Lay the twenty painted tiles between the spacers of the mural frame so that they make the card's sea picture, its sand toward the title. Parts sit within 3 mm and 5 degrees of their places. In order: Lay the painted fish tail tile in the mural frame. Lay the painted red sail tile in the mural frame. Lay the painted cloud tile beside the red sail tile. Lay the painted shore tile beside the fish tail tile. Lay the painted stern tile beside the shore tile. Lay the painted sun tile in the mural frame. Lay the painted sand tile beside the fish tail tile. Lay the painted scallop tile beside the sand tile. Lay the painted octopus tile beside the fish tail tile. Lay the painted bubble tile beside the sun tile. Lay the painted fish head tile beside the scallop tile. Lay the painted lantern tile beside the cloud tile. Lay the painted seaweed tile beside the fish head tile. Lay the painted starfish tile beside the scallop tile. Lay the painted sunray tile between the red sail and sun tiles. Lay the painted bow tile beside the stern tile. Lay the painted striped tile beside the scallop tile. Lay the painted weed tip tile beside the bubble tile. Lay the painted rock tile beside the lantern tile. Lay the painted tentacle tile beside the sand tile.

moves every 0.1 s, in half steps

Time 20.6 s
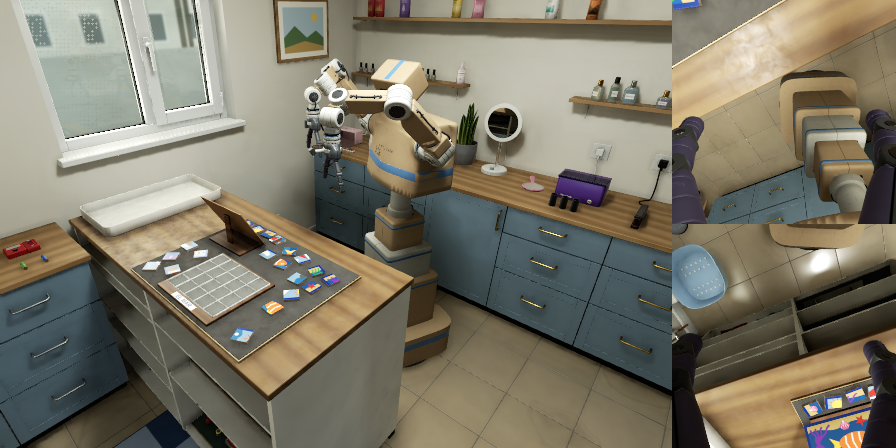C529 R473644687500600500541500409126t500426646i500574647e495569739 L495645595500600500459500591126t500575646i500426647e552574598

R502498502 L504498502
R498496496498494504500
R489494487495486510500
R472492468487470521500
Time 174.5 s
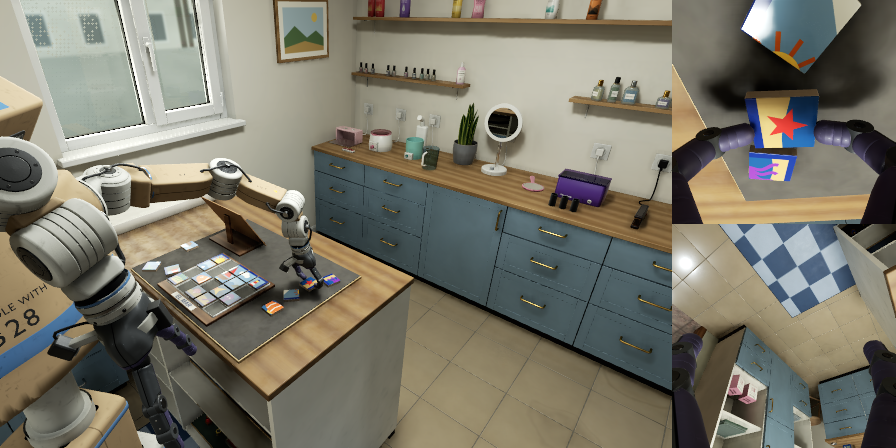C529 R453610335528596506479500598126t500426646i500574647e395551293 L477703518515598514431500572043t500530631i500470631e420609507

L422474497500532500500t500494498i500510497
L390478497500546500500t500493497i500511496
L374484498500552500500
L370488496500554502500t500492497i500513496
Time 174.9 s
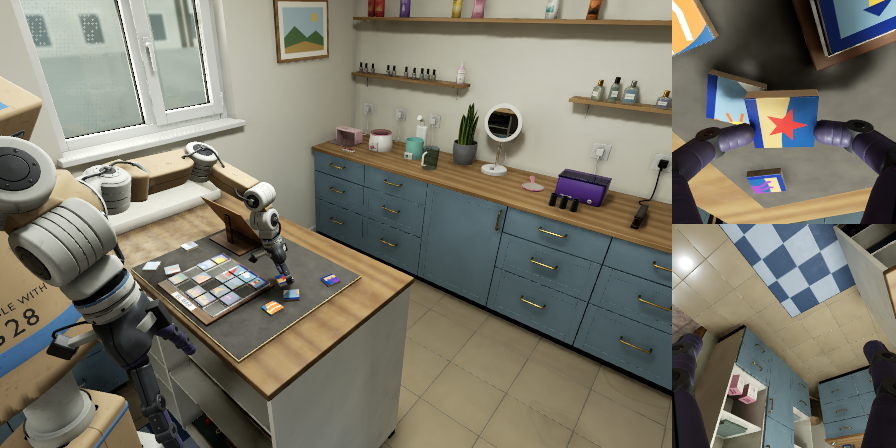C529 R452610335528596506479500598126t500426646i500574647e395551293 L454698517520598510458500591043t500530631i500470631e400602522

L372494496498554502500
L372500496498554502500t500491497i500514495
Re500496506 L373502496498554500500t500490496i500515494e391468517
L372502498498554500500e388470509
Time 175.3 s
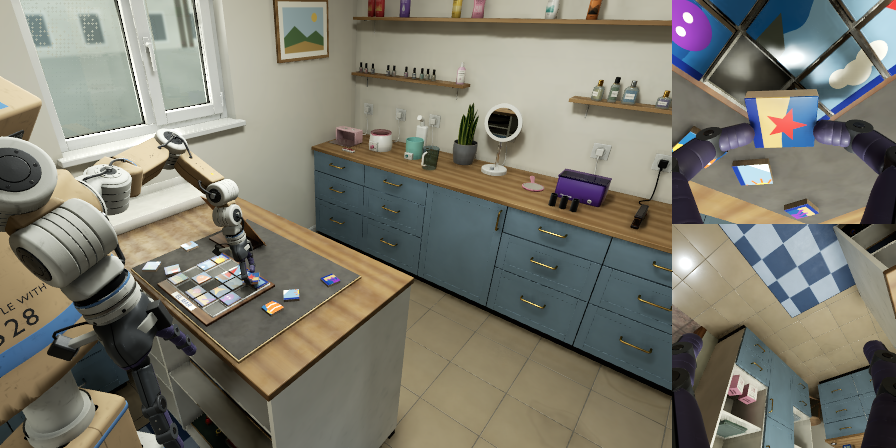C529 R452610335528596506479500598126t500426646i500574647e395551293 L427698516521598501497500600042t500530631i500471631e376595529

L373502496498552500500t500489496i500517493
L372502498500554502500
L376502498500554500500t500488495i500519492
L376502498500554500500e414464477
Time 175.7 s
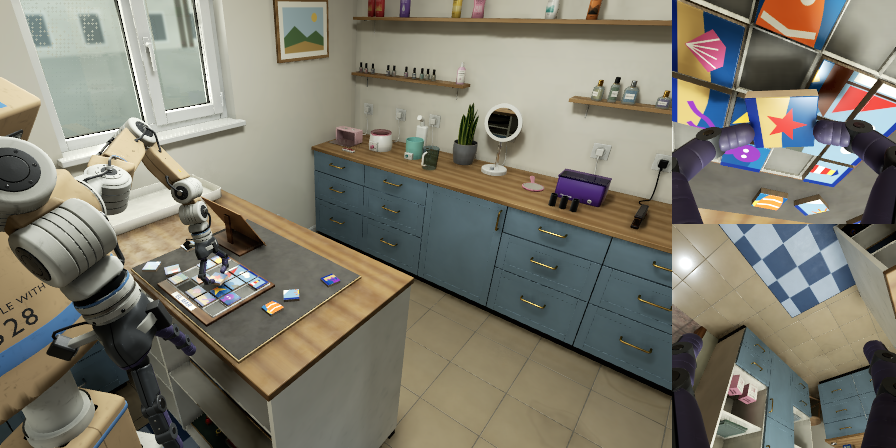C529 R452610335528596506479500598126t500426646i500574647e395551293 L400698516520598493536500593042t500530631i500471631e355587527

L375506496500552500500t500487494i500520491
L382512497500550500500
L408516498500540500500t500486494i500522490
L442516500500524500500
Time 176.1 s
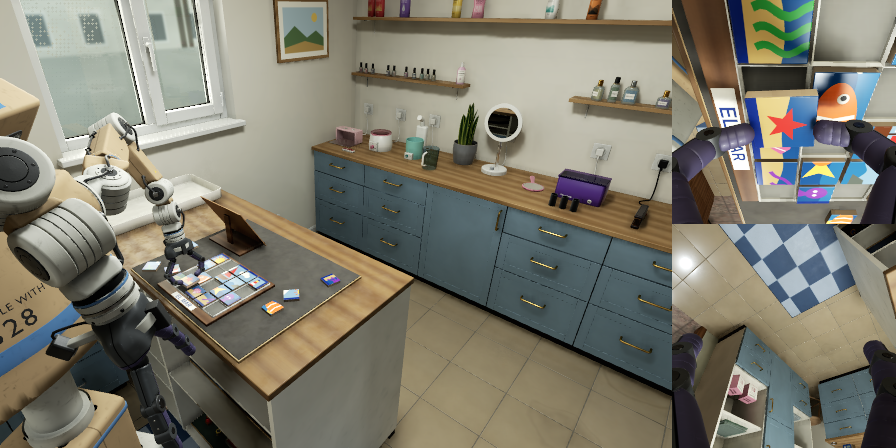C529 R452610335528596506479500598126t500426646i500574647e395551294 L378700515517598487563500577042t500529631i500471631e343582523

L472512498500512502500t500485493i500523489
L490506499
Lt500484493i500525488
hold
L498502498t500483492i500526487
